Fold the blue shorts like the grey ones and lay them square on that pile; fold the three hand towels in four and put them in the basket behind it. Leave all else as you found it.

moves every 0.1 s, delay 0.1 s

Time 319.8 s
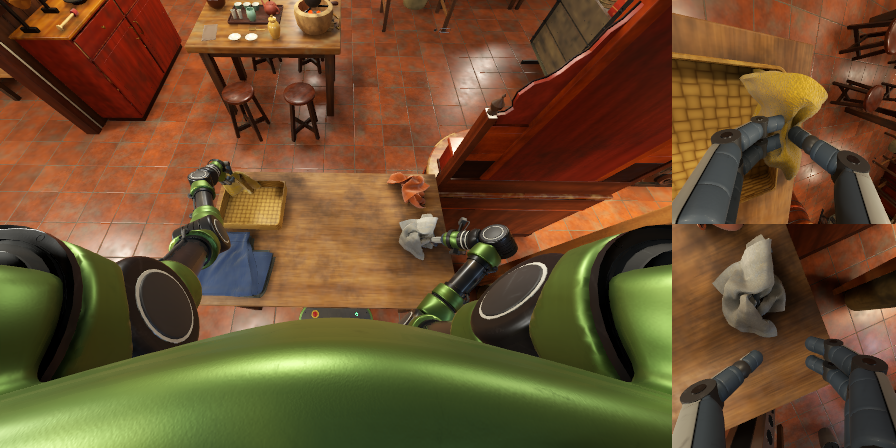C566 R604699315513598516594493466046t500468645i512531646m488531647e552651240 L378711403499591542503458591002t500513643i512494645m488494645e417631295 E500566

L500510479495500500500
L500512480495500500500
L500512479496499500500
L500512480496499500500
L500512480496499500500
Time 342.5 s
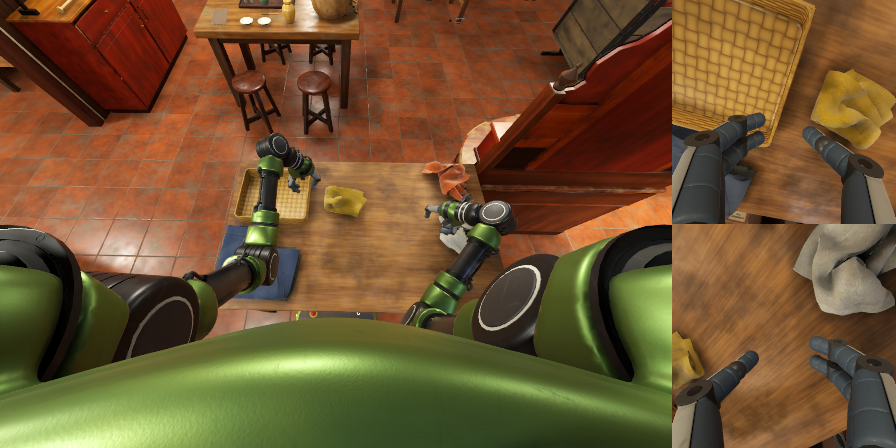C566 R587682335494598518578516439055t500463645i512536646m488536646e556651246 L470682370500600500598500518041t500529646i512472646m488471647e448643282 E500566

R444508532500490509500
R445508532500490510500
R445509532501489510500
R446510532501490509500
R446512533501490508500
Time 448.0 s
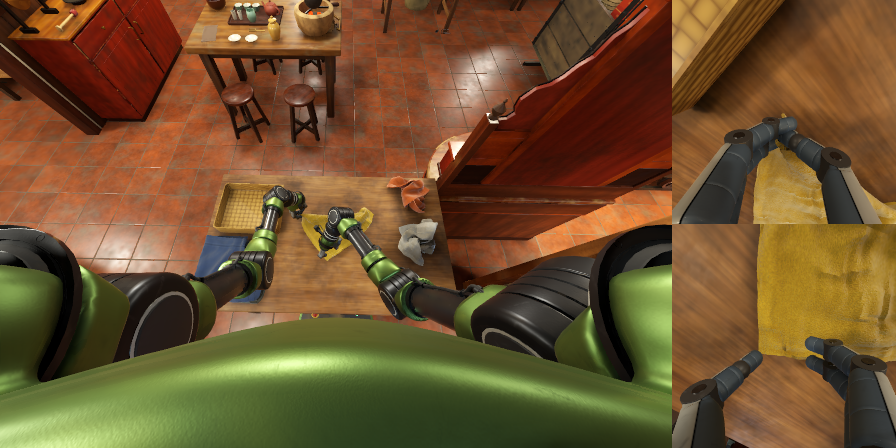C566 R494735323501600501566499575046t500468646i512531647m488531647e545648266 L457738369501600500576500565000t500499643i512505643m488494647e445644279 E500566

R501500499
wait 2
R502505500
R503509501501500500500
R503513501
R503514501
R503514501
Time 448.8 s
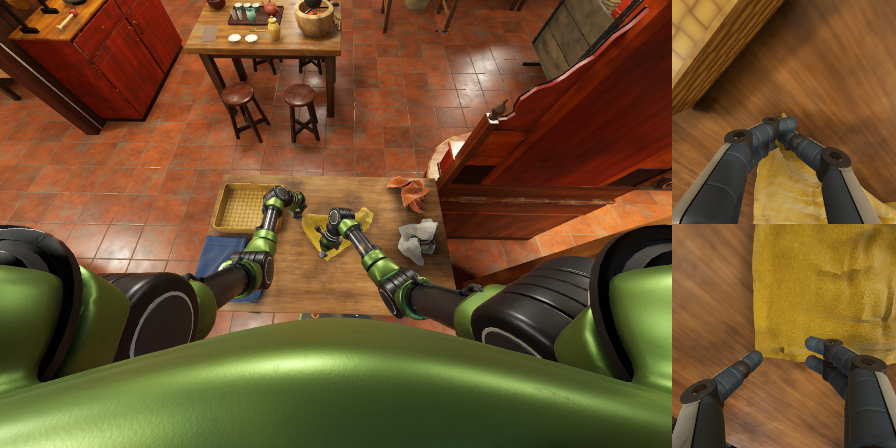C566 R495738324501600501566499575046t500468646i512531647m488531647e544648266 L457738369501600500576500565000t500499643i512505643m488494647e445644279 E500566

R503513501501501500500
R503509500
R502505499
R501501499500500500500 L500499499
hold
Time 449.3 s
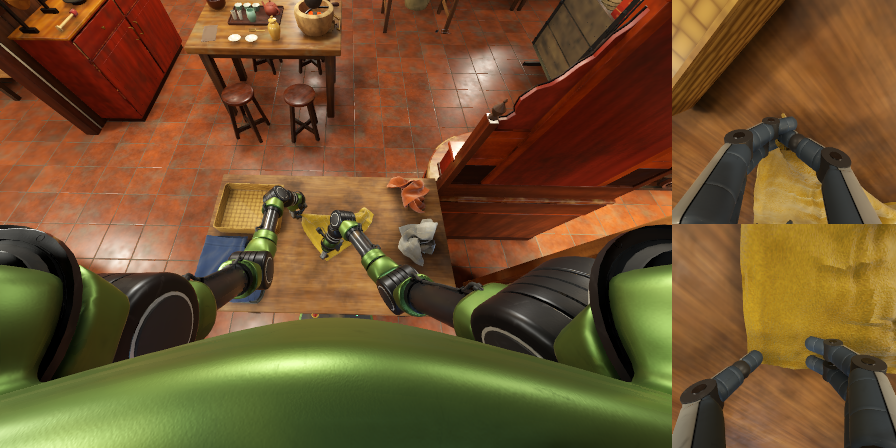C566 R496743324501600502567498574046t500468646i512531647m488531647e544647268 L457738369501600500576500565000t500499643i512505643m488494647e445644279 E500566

hold
hold
R501501499
R500502499
R500504499
R500504500
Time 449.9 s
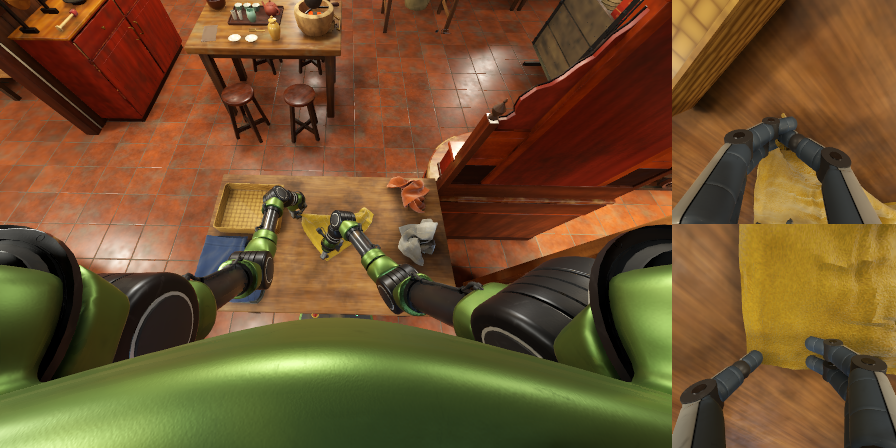C566 R496743324501600501567498574046t500468646i512531647m488531647e543647269 L457738369501600500576500565000t500499643i512505643m488494647e445644279 E500566

R500505500
R500505499
R500505499
R500505499
R501499499
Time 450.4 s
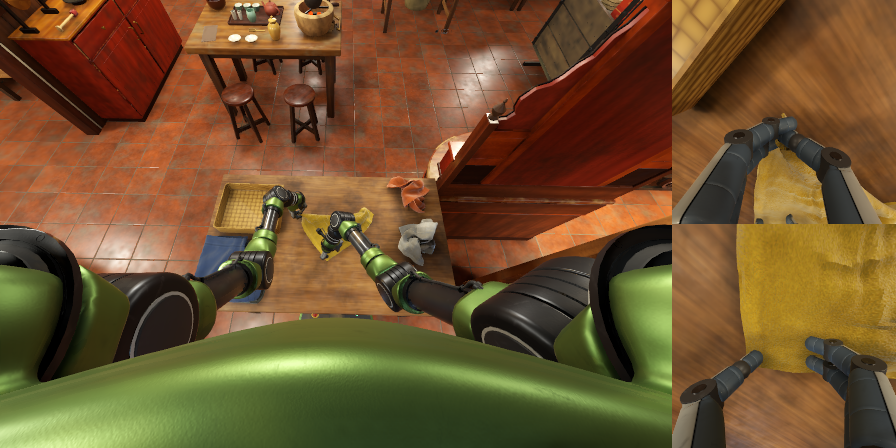C566 R495745324501600501567498574046t500468645i512531647m488531647e543647270 L457738369501600500576500565000t500499643i512505643m488494647e445644280 E500566

hold
hold
hold
hold
hold
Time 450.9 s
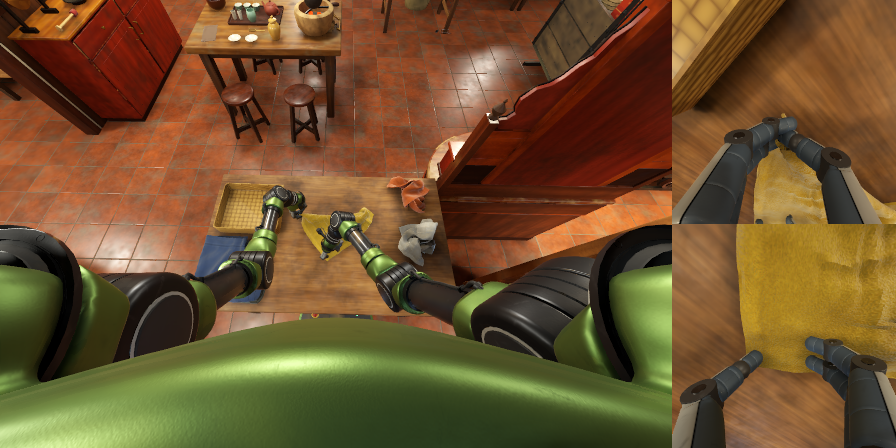C566 R496745324501600501567498574046t500468645i512531647m488531647e543647270 L457738369501600500576500565000t500499643i512505643m488494647e445644279 E500566

hold
R500501499
hold
R500502499
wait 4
Rt500505500i500495500m500495500
R500501498
R499501497
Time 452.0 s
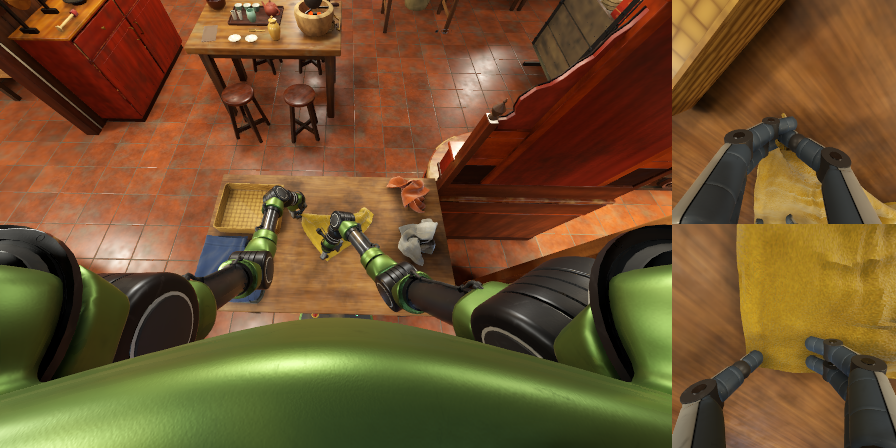C566 R495745324501600501567498574045t500468645i512531647m488531647e543647270 L457738369501600500576500565000t500499643i512505643m488494647e445644280 E500566

R499502496t500505500i500495500m500495500
R498502496t500505500i500495500m500495500
R498502496i500495500m500495500
R498502496t500504500i500495500m500495500
R499501496t500504500i500495500m500495500
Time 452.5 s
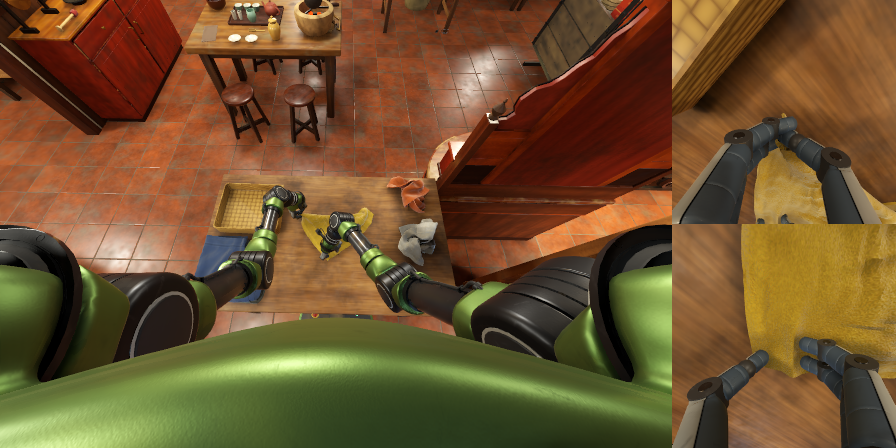C566 R495745324501600502567498574031t500476645i512524647m488524646e543647270 L457738369501600500576499565000t500499643i512505643m488494647e445644280 E500566

R499502496t500504500i500495500m500495500
R498502496t500504500i500495500m500495500
R498502496t500504500i500495500m500495500
R498501496t500504500i500495500m500495500
R498502496t500504501i500495500m500496500
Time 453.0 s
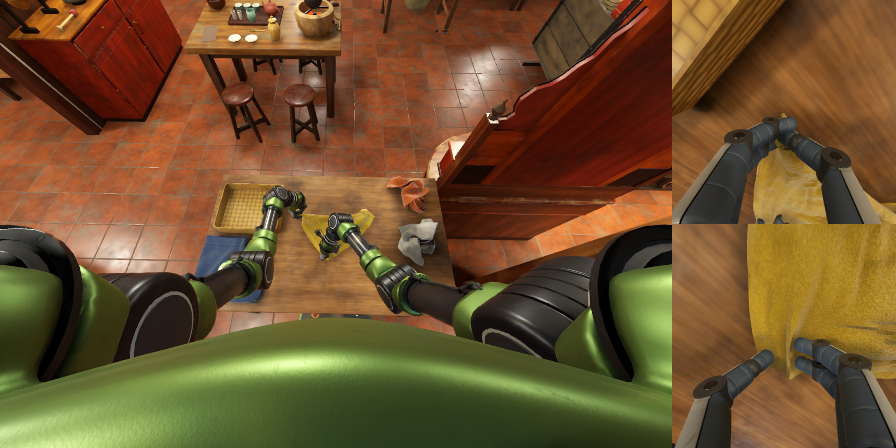C566 R494745323501600502567498574020t500481645i512518647m488518646e542647269 L457738369501600500576500565000t500499643i512505643m488494647e445644280 E500566

R498502496t500504501i500495500m500495500
R498502496t500504500i500495500
R499502496t500505500i500494500m500495500
R499502496t500505500i500494500m500495500
R499502496i500494499m500495500
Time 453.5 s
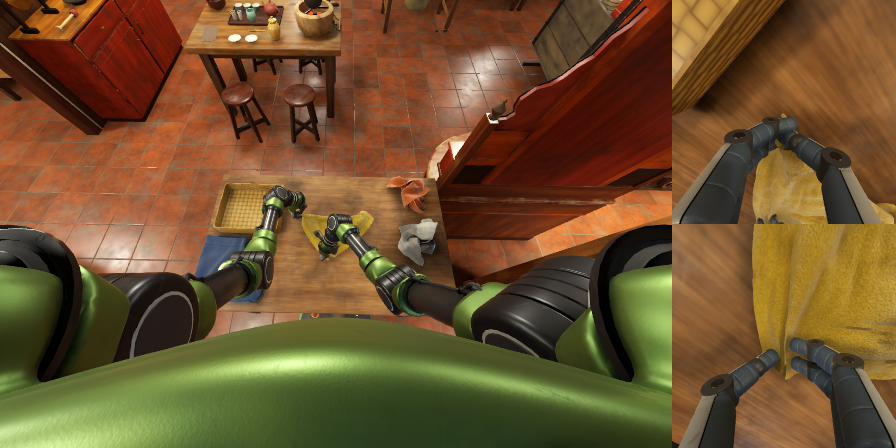C566 R493745322501600502567498574010t500486645i512514647m488514647e542647269 L457738369501600500576500565000t500499643i512505643m488494647e445644280 E500566

R499502496t500505500i500493499m500495500
R499502496t500505500i500493499m500494500
Rt500501500i500493499m500498499
Rt500512494i500489495m500489495
Rt500525486i500479490m500478490
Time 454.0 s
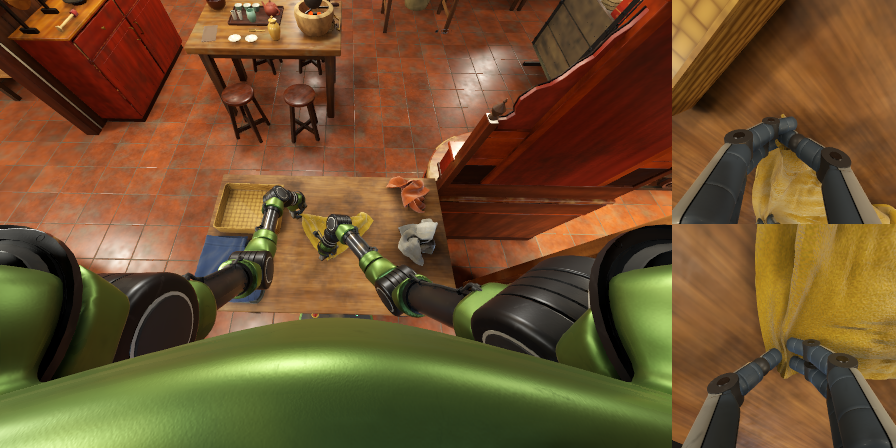C566 R492745321501600502567498574005t500489646i512511648m488512648e542647268 L457738369501600500576500565000t500499643i512505643m488494647e445644280 E500566

Rt500534477i500471483m500470484
Rt500533478i500472484m500471485
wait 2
R503494499501500498500 L502493500
R505485500503501496500 L504487500501500499500
R509472501505503493500 L508477501
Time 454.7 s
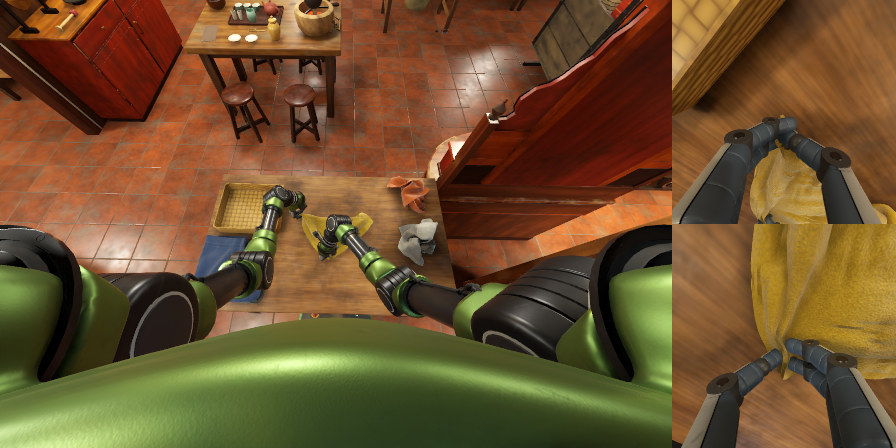C566 R493744321502600502567497574002t500491645i512509647m488510647e543647268 L457737369501600500576499565000t500499643i512505643m488494647e445644279 E500566

R511461503507504491500 L510470501502500498500
R513455504508505490500 L512464502502500498500
R514452505509505489500 L513463502502500498500
R515453507509504490500 L514462504502500498500
R517454508509504490500t500532479 L515462505502500497500
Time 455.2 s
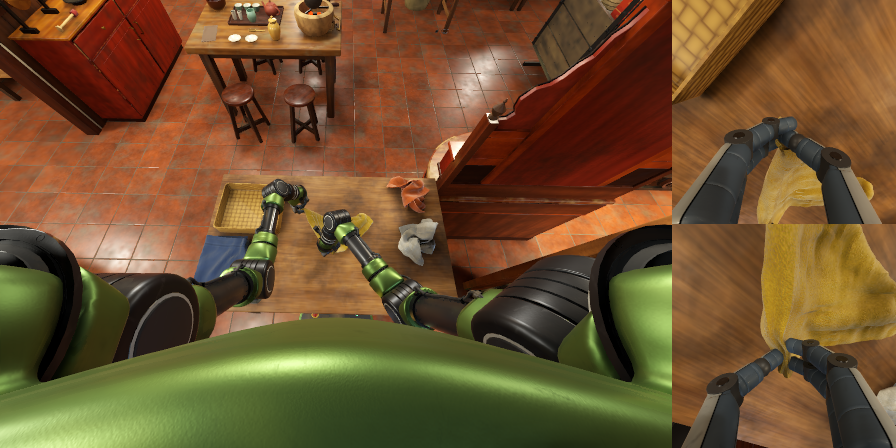C566 R497728323515598512570481569002t500491645i512510647m488510647e547650259 L461724370503600503576496565000t500499643i512505643m488494647e446646274 E500566

R519455509509504490500 L517462506502500497500
R521456510511504489500 L518461507502500497500
R522457511512503489500 L519460508502499498500
R523458511513502490500 L520459508502499498500
R524459512512502490500 L521459509503499498500
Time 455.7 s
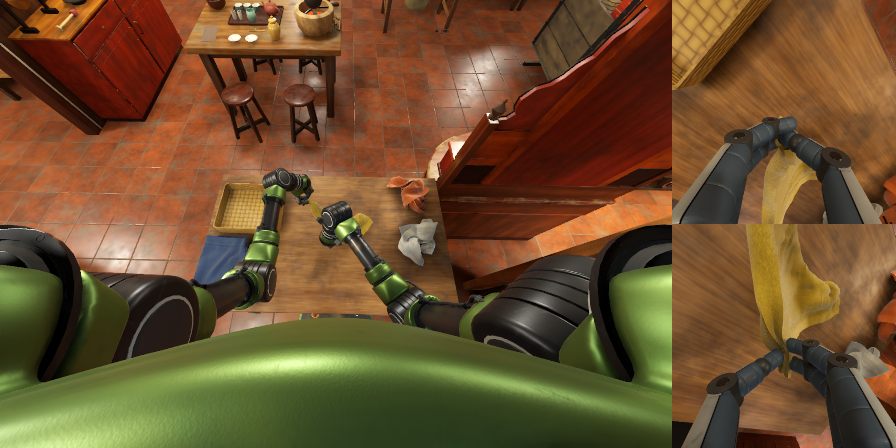C566 R507708328531591527568459561001t500491644i512510647m488510647e551651253 L469707374507600506575491565000t500499643i512505643m488494647e447647273 E500566

R525460513512502490500 L521460509503499497500
R526460513512502490500 L521460510
R526460514512502490500 L521460510502499497500
R526461514512502490500 L522460511502499498500
R526462514512502490500 L522460511503498498500
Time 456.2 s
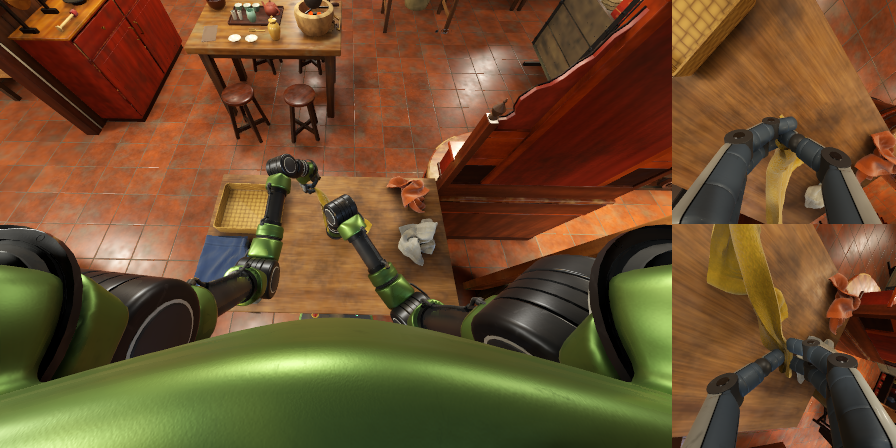C566 R517691335543581540563441551001t500492644i512510647m488511648e552651251 L478691378510599509574486566000t500499643i512505643m488494647e449646276 E500566

R527462515512501491500 L524460512503498498500
R527462515512501491500 L524461512503498497500
R528463516512501493500 L524462513
R528464517511501494500 L525462513502499497500
R529464518510501494500 L525463514502499498500
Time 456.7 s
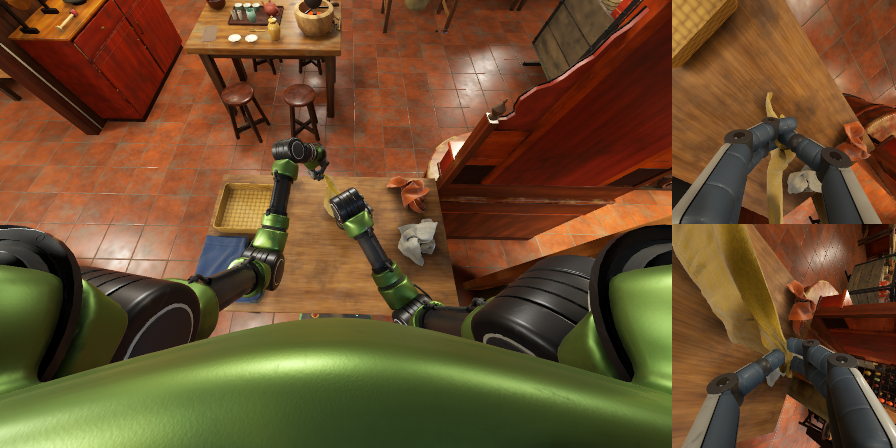C566 R528677341551569551557428540001t500492644i512510648m488511648e553651250 L486676383513598513572482567000t500499643i512505643m488494647e452644280 E500566

R529464518510500494500 L526464514503498498500
R530465518511500494500t500530481 L526464515503498498500
R530465518511500495500 L526465515503498498500
R530466518511501495500 L526464515503498497500
R529466518510501495500 L525465515
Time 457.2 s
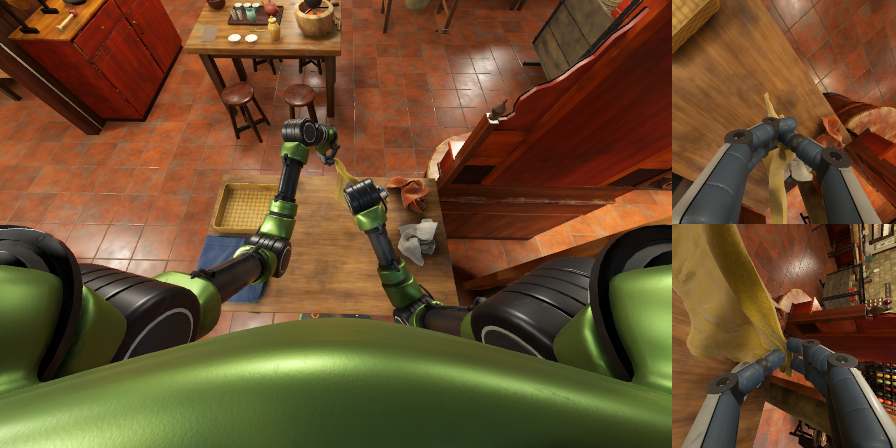C566 R541661350556556561551418528001t500493643i512510648m488511648e553651250 L498660391516597517570477568000t500499643i512505643m488494647e457639290 E500566

R525471516509501495500 L522470513502498498500
R519477512507500496500m500470483 L517476510
R512486507 L511485505501499499500
R505492502503500499500
hold
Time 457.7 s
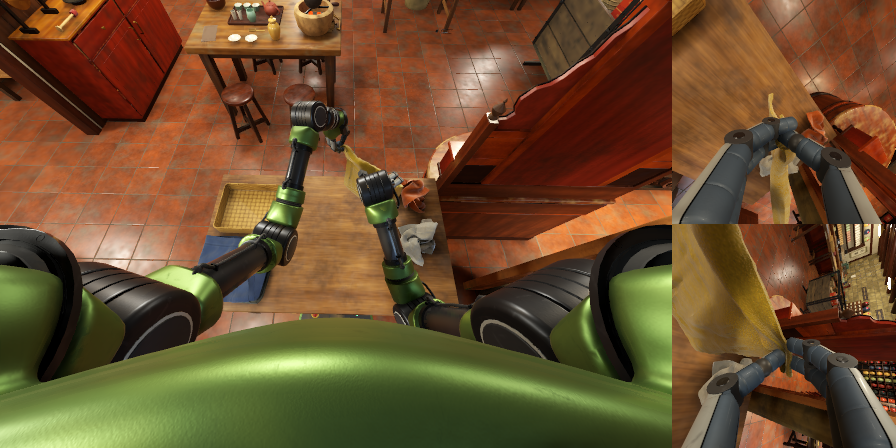C566 R548653355559548565547414520001t500493643i512511648m488512648e553651251 L505652395517597519568475569000t500499643i512505643m488494647e461635295 E500566

hold
hold
L499500499
hold
R500500499
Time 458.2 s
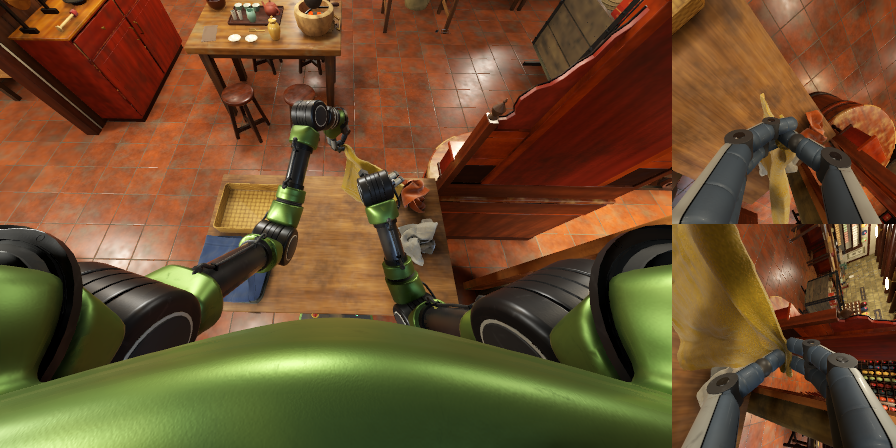C566 R549652355559547566547414520001t500493643i512511648m488512648e553651251 L505652395517597519568474569000t500499643i512505643m488494647e461635295 E500566

R499500499 L499500499
hold
hold
hold
hold
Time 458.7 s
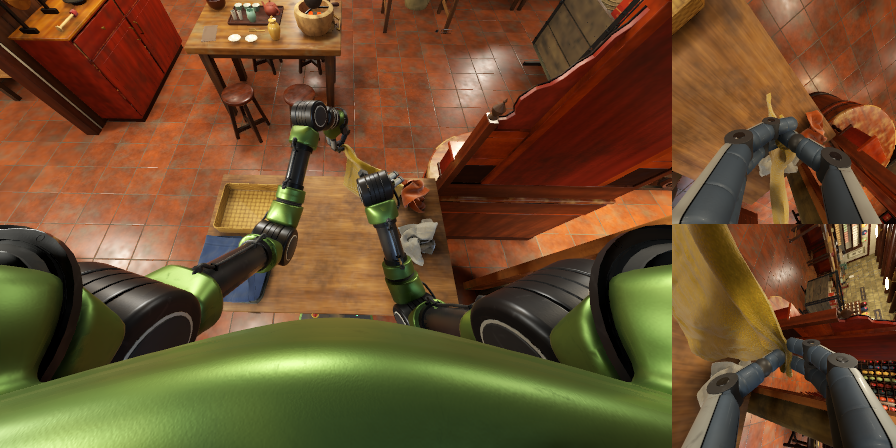C566 R548653355559547566547414520001t500493643i512511648m488512648e553651251 L505652395517597519568474569000t500499643i512505643m488494647e461635295 E500566

hold
hold
hold
hold
hold
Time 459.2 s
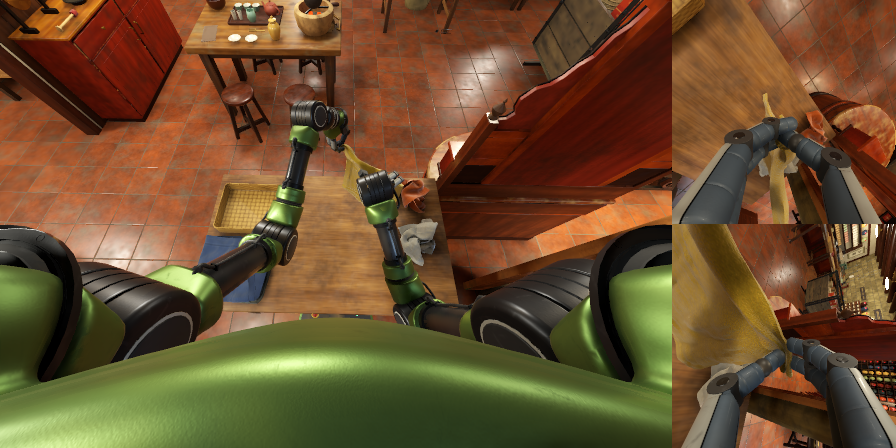C566 R548653355559547566547414520001t500493643i512511648m488512648e553651251 L505652395517597519568474569000t500499643i512505643m488494647e461635295 E500566

hold
hold
hold
hold
hold
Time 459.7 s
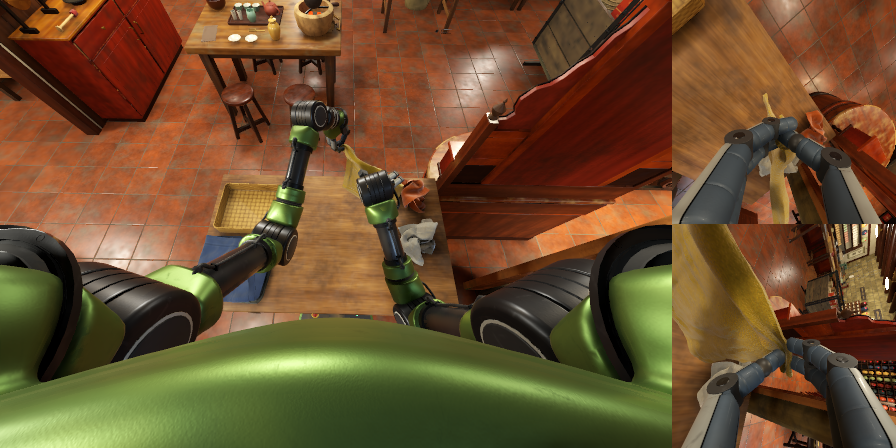C566 R548653355559547566547414520001t500493643i512511648m488512648e553651251 L505652395517597519568474569000t500499643i512505643m488494647e461635295 E500566

hold
hold
hold
hold
hold
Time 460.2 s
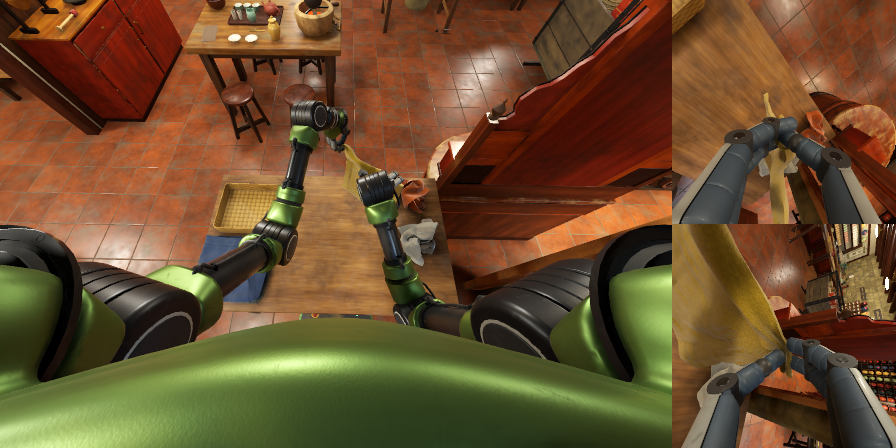C566 R548653355559547566547414520001t500493643i512511648m488512648e553651251 L505652395517597519568474569000t500499643i512505643m488494647e461635295 E500566

hold
hold
hold
hold
hold
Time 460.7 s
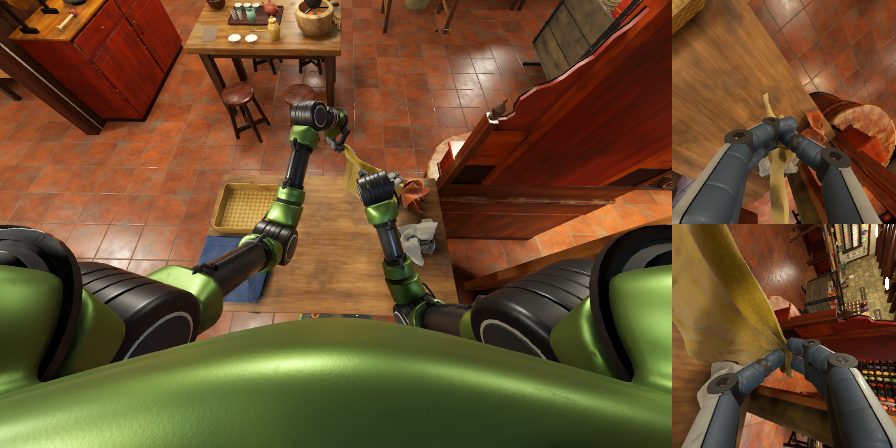C566 R548653355559547566547414520001t500493643i512511648m488512648e553651251 L505652395517597519568474569000t500499643i512505643m488494647e461635295 E500566

hold
hold
hold
hold
hold
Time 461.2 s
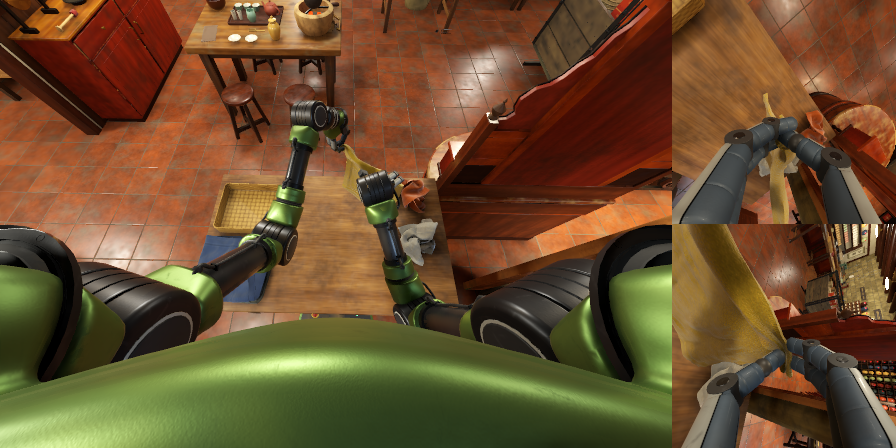C566 R548653355559547566547414520001t500493643i512511648m488512648e553651251 L505652395517597519568474569000t500499643i512505643m488494647e461635295 E500566

hold
hold
R503500504 L501500504501499500500
R506501511501499501500 L503501509
R510502521501498501500 L506503518500497500500
R512504528501497501500 L507506522500497500500
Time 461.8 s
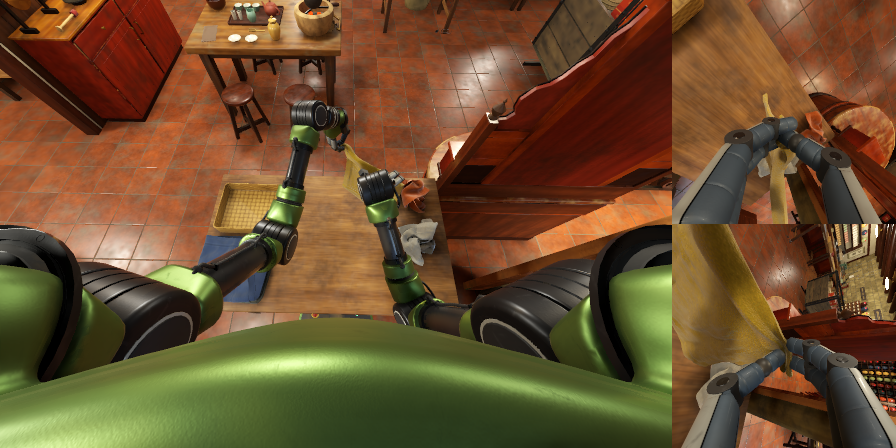C566 R549653357559547566547414520001t500493643i512511648m488512648e553651252 L505652396517597520568474569000t500499643i512505643m488494647e461634296 E500566

R510509525500496501500 L504510520500496500500
R505515517499496501500 L498516511501497500500
R497519501499496501500 L490520497
R489521487498497500500 L484522484
R484523477497497500500 L480522476501499500500
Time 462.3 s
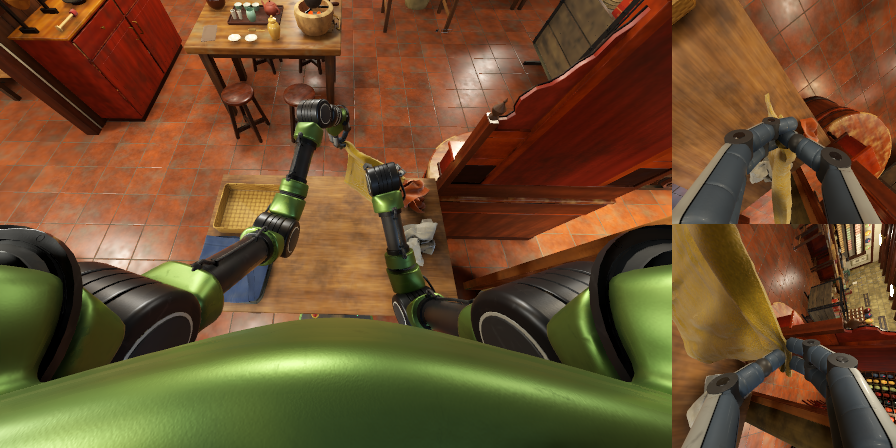C566 R552657365555549568547415523001t500493643i512511648m488512648e552650255 L505657402516597520565474572000t500499643i512505643m488494647e461632298 E500566

R482523474496497500500 L480523473
R482524474495497501500 L480525473500499500500
R482524475494498502500 L481525474500499500500
R482525475493498503500 L481525474
R481524475493498503500 L481525474500499500500
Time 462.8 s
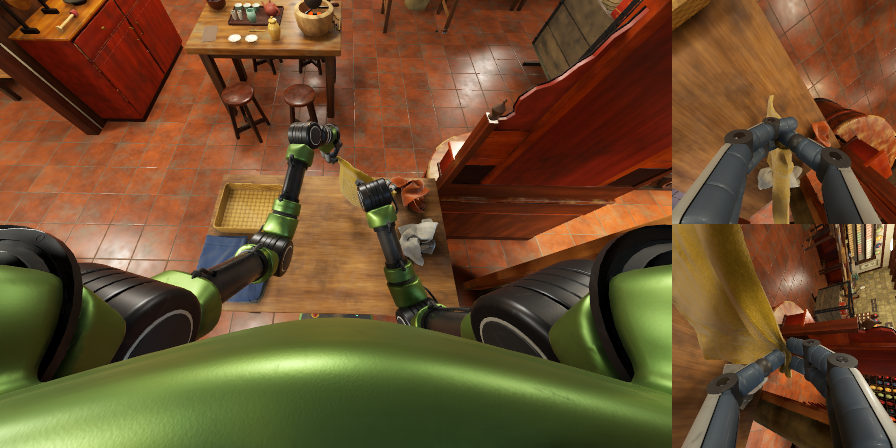C566 R545667356552553568547417529001t500493643i512511648m488511648e555651248 L498667393516596521564474572000t500499643i512505643m488494647e457640288 E500566

R481524474494498502500 L480525473
R481524474494498502500 L480524472500499500500
R482524474494498502500 L480524472
R482524475494498502500 L481524473
R482524475494497502500 L481525474500499500500
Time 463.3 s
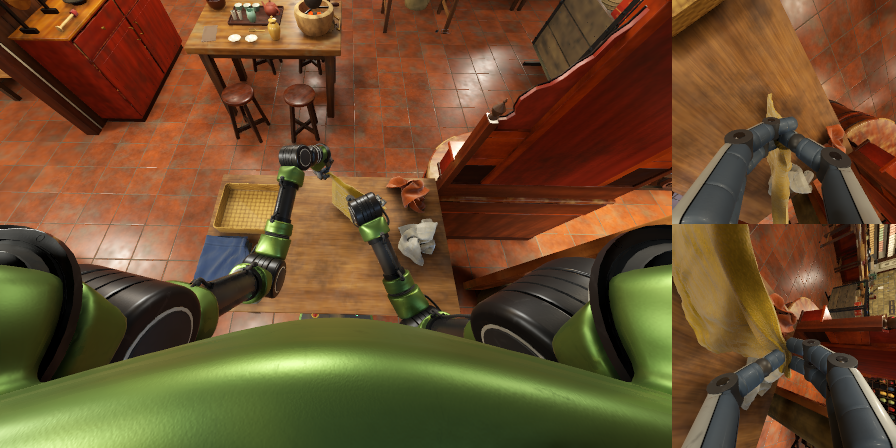C566 R537679345548561563548422539001t500493644i512511648m488511648e558651242 L489679382516596521563474573000t500499642i512505643m488494647e452647273 E500566

R481524475494497502500 L481525474
R482524474494498502500 L481525474
R482525474493498502500 L481525474499499500500
R482525474493498502500 L481525473
R482525475494498502500m500471484 L481525474500499500500
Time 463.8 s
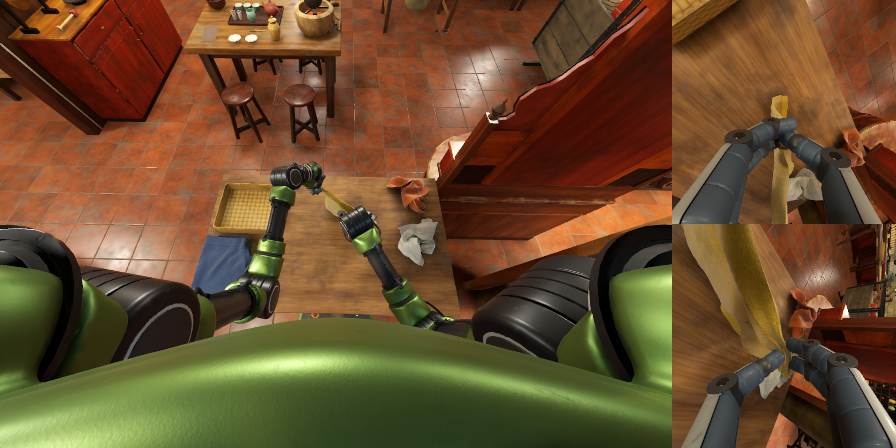C566 R529689335544567559549427547001t500492644i512511648m488511648e560651239 L481689371516597521562474574000t500499642i512505643m488494647e448650261 E500566

R482525475494498502500 L481525474
R482525475495498503500 L482526474
R482525475495498503500 L481526475
R482526475495498503500 L482526475
R482526475495499503500 L482526475
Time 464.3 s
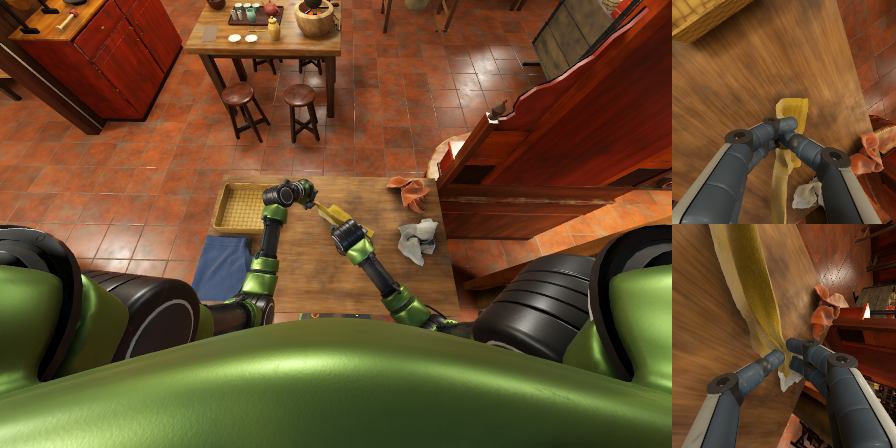C566 R522700325540573555550432554001t500492644i512510648m488511648e563651237 L474700361516596521562474574000t500499642i512505643m488494647e446651249 E500566

R482526475495499503500 L482526475
R482526475495499503500 L482527474
R483526475495499502500 L482527475
R483527475495498503500 L482527475
R483526475495498503500 L482527475
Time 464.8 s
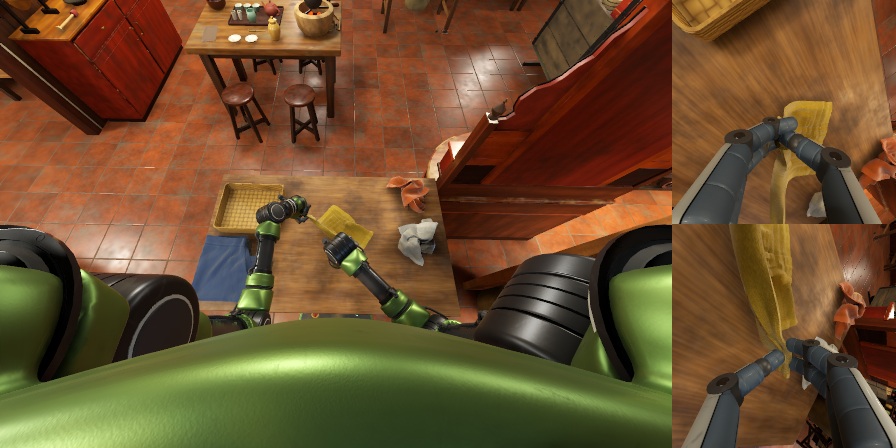C566 R514711315537578550551437559001t500492644i512510648m488511647e564651238 L466711351516597521562474574000t500499642i512505643m488494647e446651240 E500566

R482526475494498503500 L482526475
R482526476494499503500 L482526475
R482527476494499503500 L482526475
R483526476495499503500 L482527475
R483526475495498503500 L482527475
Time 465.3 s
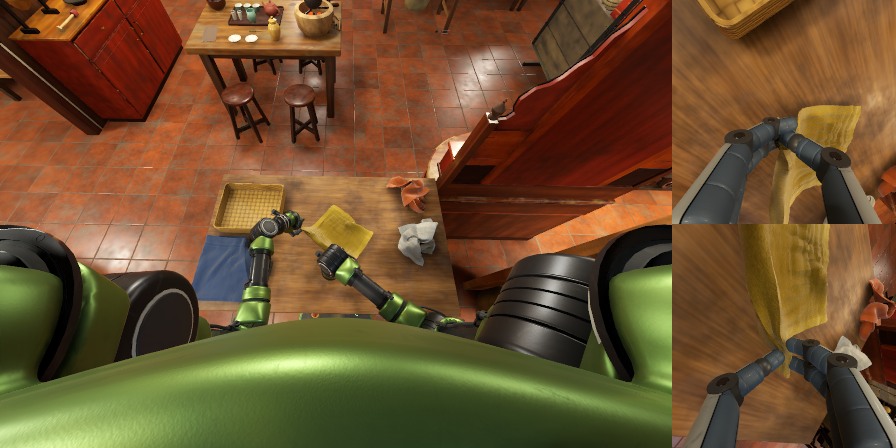C566 R508721306534582545552443564001t500492644i512510648m488511647e564651239 L460721342516596521562474574000t500499642i512505643m488494647e447651234 E500566

R482526475496498503500 L482527475
R482527475496499502500 L482526475
R483527475496499502500 L483527474
R483527475496499502500 L483527475
R483526476496499503500 L483526476
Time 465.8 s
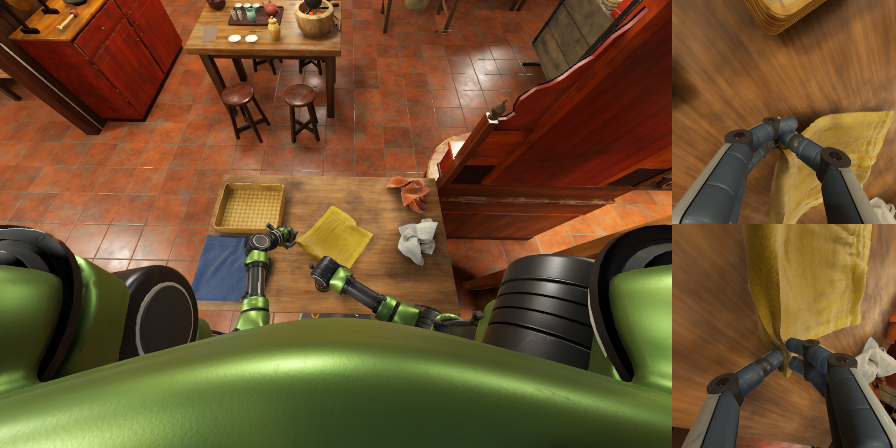C566 R500732296531586541552449568001t500492644i512510647m488510647e562651242 L452732332516596521562474574000t500499642i512505643m488494647e449650230 E500566

R485522480 L485522479
R489517484498499502500 L488517483
R493510490 L493510490
R497505495499500501500 L497505494
hold
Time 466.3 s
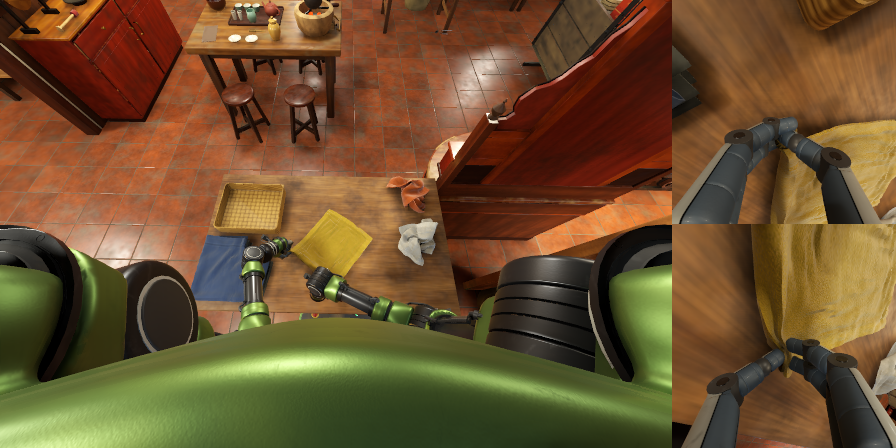C566 R495741289528588538553452570001t500492644i512510647m488510647e560651244 L446741325516596521562474574000t500499642i512505643m488494647e452650229 E500566

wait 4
L501499500
hold
hold
hold
R500500498499500501500m500472485 L500499498t500474481i500516489m500528483
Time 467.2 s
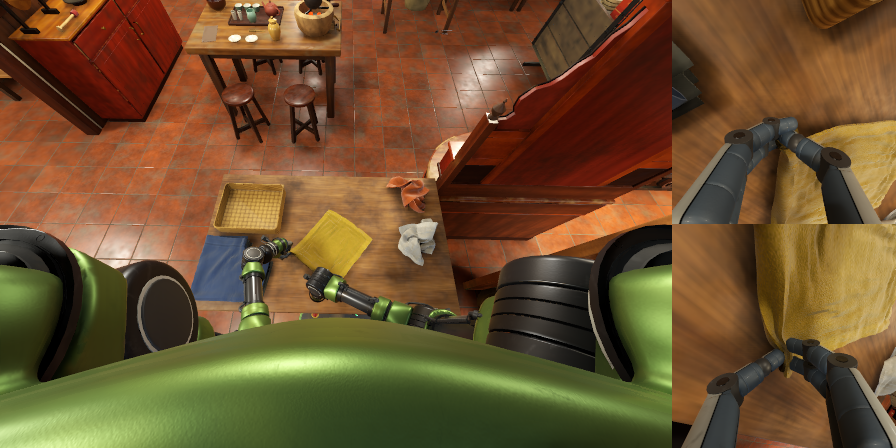C566 R494742288528588538553453570001t500492644i512510647m488510647e559651244 L446742324516597521562474574000t500499642i512505643m488494647e452650229 E500566

R499500497498500501500t500519488i500482490m500483490 L499500497499500501500t500486490i500505495m500517490
R499500496497500502500t500495498i500504497m500504497 L498500496t500512501i500482503m500493498
R498500496497499502500t500478501i500519499m500519499 L498500497498500502500t500526503i500471504m500479499
R498500496497499502500t500475502i500522500m500521500 L498500497t500534504i500467504m500478500
R498500496497500502500t500476503i500520501m500520501 L498500497t500538504m500475499
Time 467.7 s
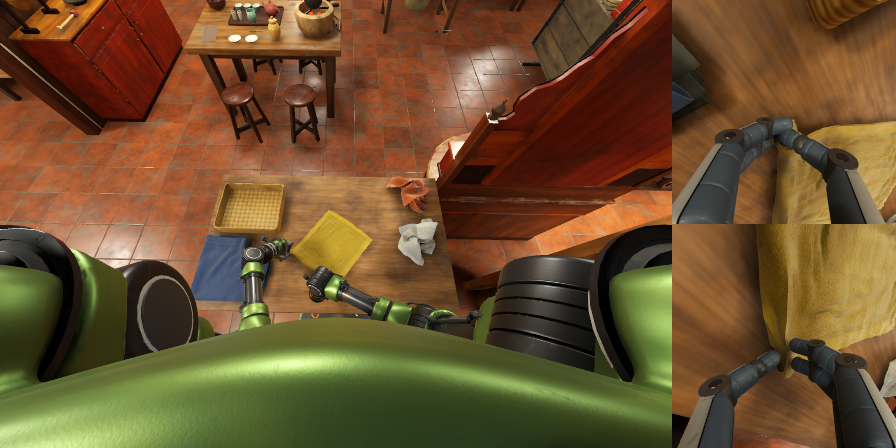C566 R494742287526590535554457572029t500477644i512523646m488523646e560651244 L446742323514597519562476575017t500517644i512485645m488480646e452650228 E500566

R499500496497500502500t500490501i500509500m500509500 L498501496499500501500t500517501i500484501m500487500
R499500496497500503500t500498500i500502500m500503500 L497501496498500501500t500504500m500494500
R499500496497500503500m500499500 L497500496m500501500
R498500496497500502500 L497500497498500501500
R498501496497500502500 L498500497
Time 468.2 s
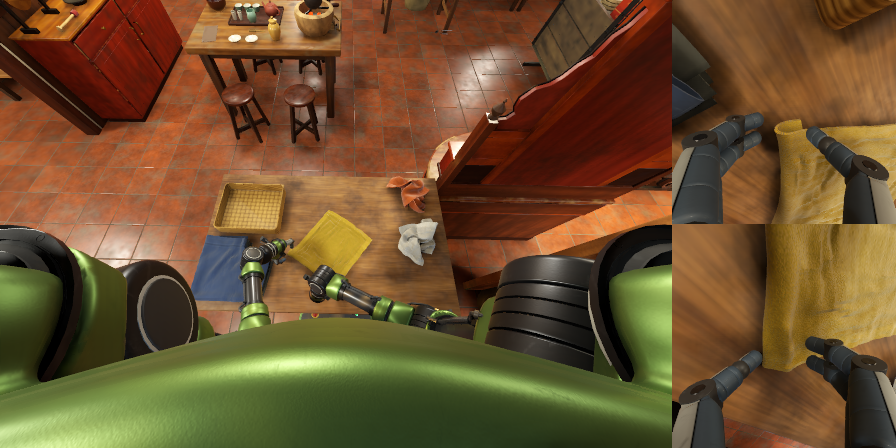C566 R493742286523592531555461574047t500467645i512531647m488531646e560651243 L444742322513598517563478575047t500533646i512470646m488468646e452650228 E500566

R498501496497500502500 L498500497498500502500
R499501496497500502500 L498500497
R499500496497500502500 L498500496
R499500496497500502500 L498501496499500501500
R499500497497500502500 L498501496498500501500
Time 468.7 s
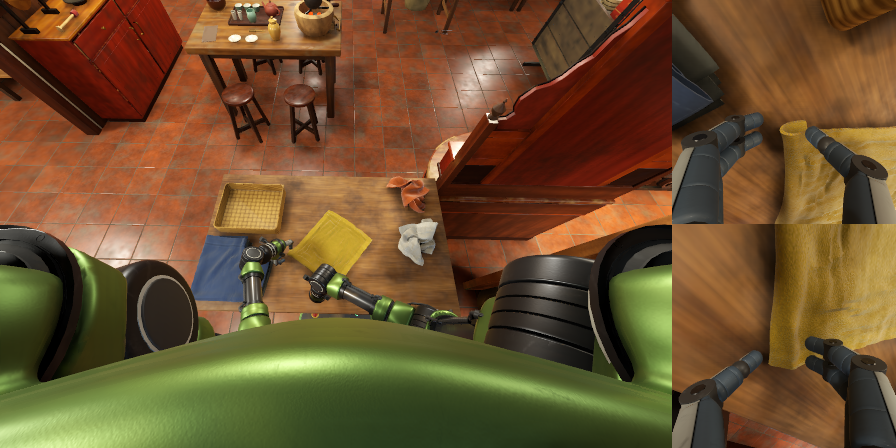C566 R492742284520594527556466576046t500467645i512531647m488531646e560651243 L443742321511598515563481575046t500532646i512469646m488469646e452650228 E500566

hold
R500500498
L500499499
hold
R500500499500500501500
hold
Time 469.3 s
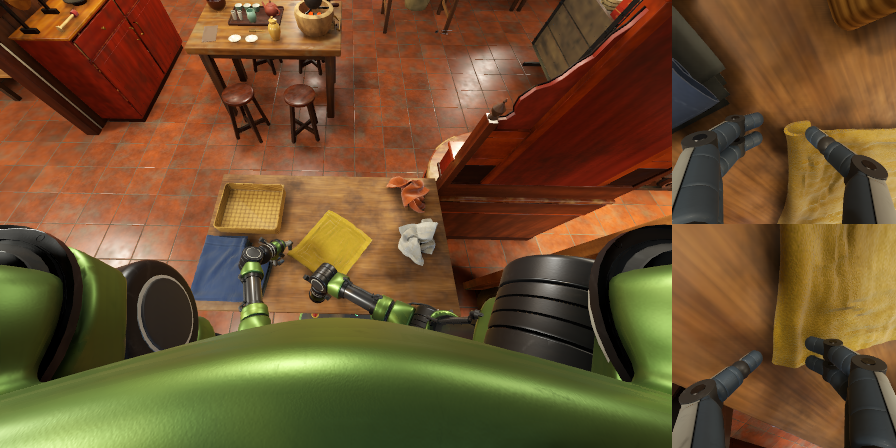C566 R492743284519595525557469576046t500467645i512531647m488531646e560651243 L443743320511598514563483576046t500532646i512469646m488469646e452650228 E500566

hold
hold
R501492500 L501493500
R503485502 L502485502
R506475506499500500500 L506475506
R511470511498500501500 L511469510499499501500
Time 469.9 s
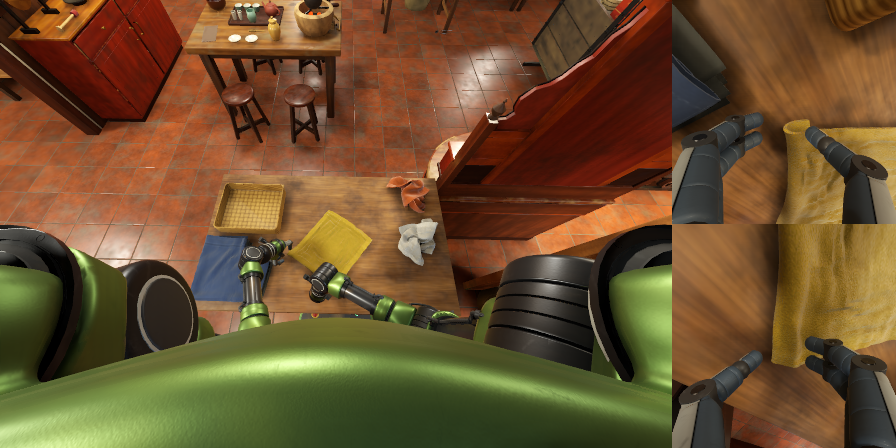C566 R492741284518595525557469576046t500467645i512531647m488531646e561651243 L443741321511598514563483576046t500532646i512469646m488469646e452649227 E500566

R517471519495500504500 L518471517497499503500
R522476527491500507500 L524476522495499505500
R526484532489500508500 L529484527494499505500
R528490535488500509500 L531490530493499505500
R528497535490500507500 L532496531494498504500
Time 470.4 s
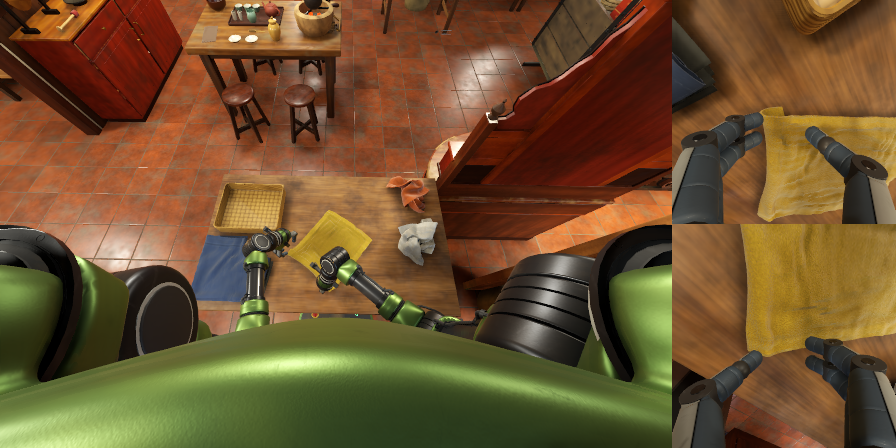C566 R498731292512598516558480579046t500467645i512531647m488531646e563651240 L450731328506599509563489577046t500532646i512469646m488469646e449650228 E500566

R528503534492501506500 L532502530495498504500
R527508533494501504500 L532508528496498503500
R526512530495501504500 L531512526496499503500
R523512526496501503500 L527512522497499502500
R518510519 L521509517498500502500
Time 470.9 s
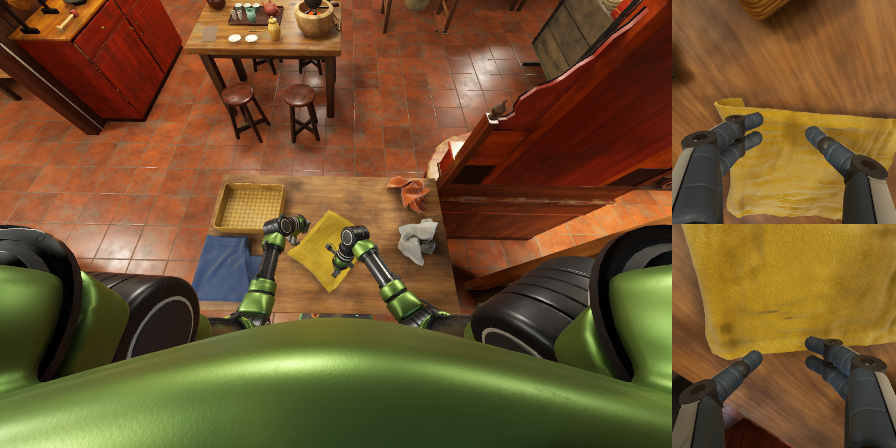C566 R510732307502600503560496580046t500467645i512531647m488531646e556651246 L464733341500600501561500579046t500532646i512469646m488469646e446651245 E500566

R511506512 L513505511
R505503505500500500500
L502500500500500500500
hold
hold
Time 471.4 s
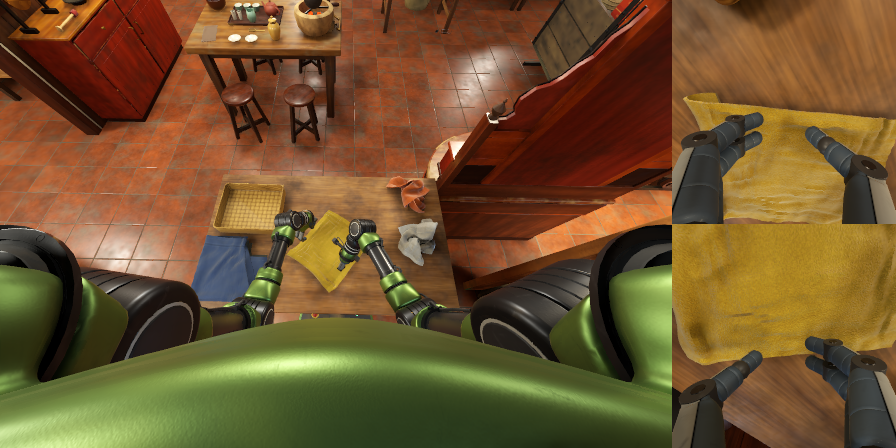C566 R514735311501600501561498579046t500467645i512531647m488531646e555651248 L468735344498600499561502579046t500532646i512469646m488469646e447651249 E500566

hold
R501505498 L500505498
R503510497500501500500 L500510497
R504514496 L500514495
R504515495500502500500 L501515495500501499500
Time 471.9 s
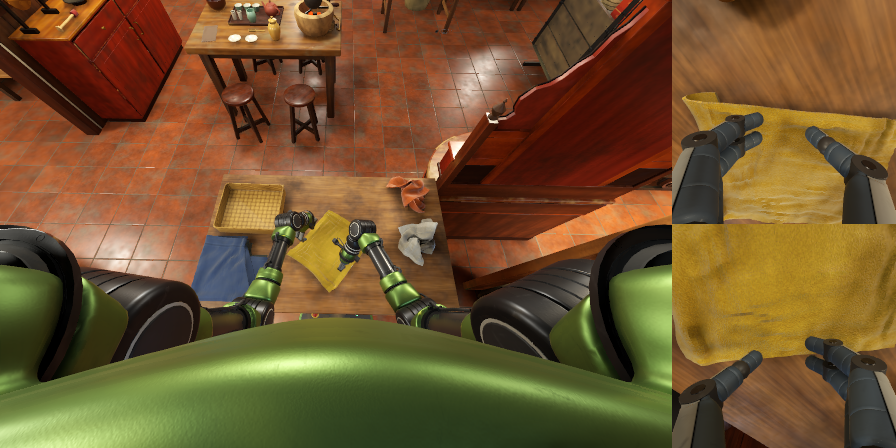C566 R514737310501600501561498579046t500467645i512531647m488531646e555651248 L468737344498600499561502579046t500532646i512469646m488469646e447651250 E500566

R504515495 L501516495
R504514495 L501515496
R503510497 L501510496500501500500
R502506498 L500505497
hold
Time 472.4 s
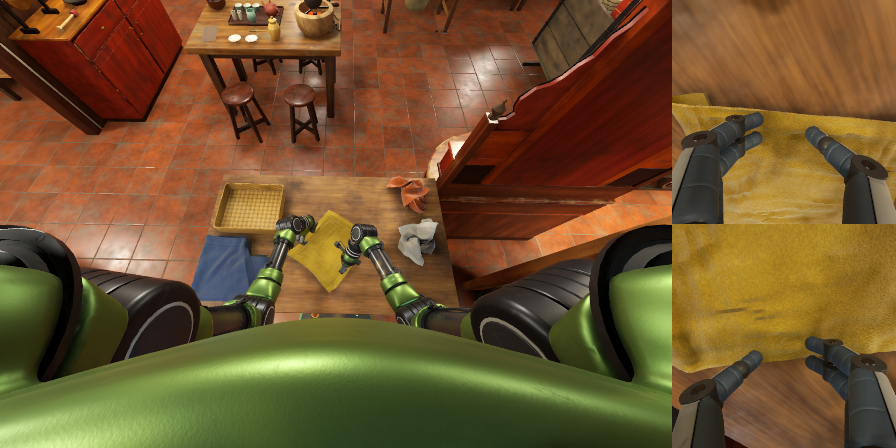C566 R516742309501600501562498578046t500467645i512531647m488531646e555651249 L468742342499600499562502578046t500532646i512469646m488469646e447651251 E500566

hold
R500499499
hold
R500500499 L501501499
R500502499 L501502499
R500504499 L501504499
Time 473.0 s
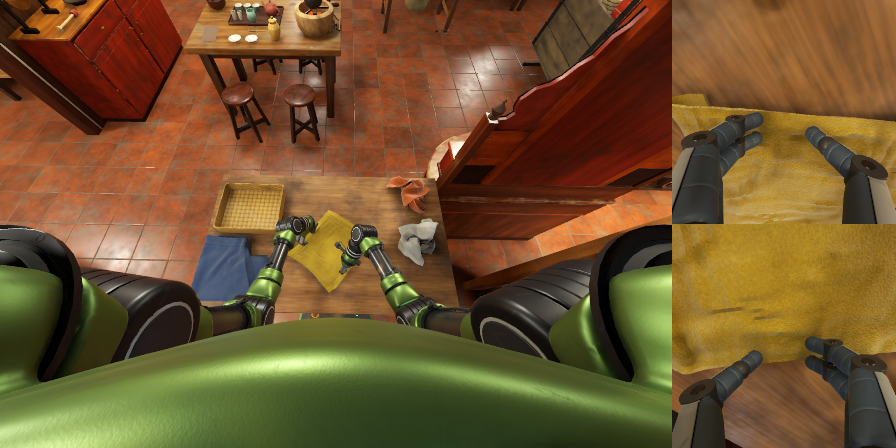C566 R516743309501600501562498578046t500467645i512531647m488531646e555651249 L468743342499600499562502578046t500532646i512469646m488469646e447651251 E500566

R500505499 L500504499
R500505499500501500500 L500505499
R500505499 L500505500
R500504499 L500505500
R500505499 L500505499
